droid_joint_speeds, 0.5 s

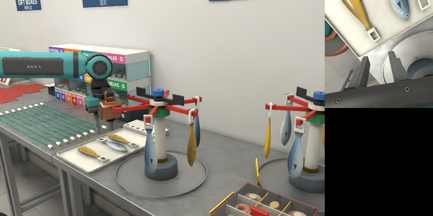R joints 11 -15 110 0 85 77, 490 -88 138, 0 -1 -100, 100 3 0, 37. Base. Camera 239 -1063 528, 42 85 -31, 89 -45 -3

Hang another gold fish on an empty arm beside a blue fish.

[0.00, 0.01, 0.21, 0.01, -0.23, -0.36, 0.67, 0.000, 0.000, 0.000]
